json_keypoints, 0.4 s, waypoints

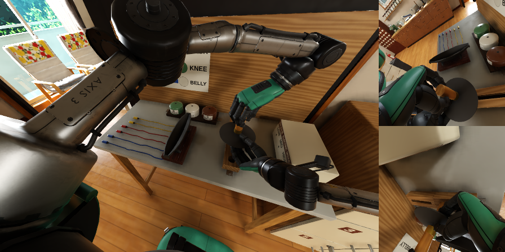R 472 -17 92, 77 64 3, 9 -6 -99, 11, tips 15 26 124, 21 53 126, 3 52 125, -12 48 122, -28 50 110. L 491 2 181, 1 -1 -100, 40 -92 1, 21, tips 15 -29 124, 21 -67 126, 4 -63 125, -13 -60 121, -28 -62 110. Base. Camera 140 33 465, 64 30 -70, 38 -92 -5
{"right": {"points": [379.9, -93.8, 88.6, 470.4, -15.7, 107.9, 473.1, -17.5, 76.6], "thumb": [15.1, 26.5, 124.5], "index": [21.3, 53.3, 125.9], "middle": [3.5, 52.5, 124.5], "ring": [-12.4, 48.4, 121.5], "little": [-28.1, 50.2, 109.6]}, "left": {"points": [489.2, 3.1, 301.3, 499.1, -16.3, 181.5, 482.8, 21.1, 181.1], "thumb": [14.8, -29.2, 124.2], "index": [21.2, -67.1, 125.6], "middle": [4.0, -62.9, 125.1], "ring": [-13.0, -59.6, 121.1], "little": [-27.5, -62.0, 109.6]}, "base": [0.0, 0.0, 0.000]}

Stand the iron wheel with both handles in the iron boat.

{"right": {"points": [380.0, -93.9, 88.1, 471.0, -16.2, 101.5, 472.7, -17.3, 81.6], "thumb": [15.8, 51.6, 116.4], "index": [19.9, 40.5, 121.1], "middle": [4.5, 50.6, 123.6], "ring": [-11.1, 43.6, 119.8], "little": [-28.0, 50.2, 109.6]}, "left": {"points": [491.7, 4.5, 299.7, 491.4, -8.7, 179.8, 494.5, 16.7, 179.7], "thumb": [15.8, -40.5, 121.4], "index": [21.2, -61.1, 123.6], "middle": [4.0, -59.9, 124.1], "ring": [-13.0, -59.8, 121.1], "little": [-27.4, -62.4, 109.6]}, "base": [0.0, -0.1, 0.000]}
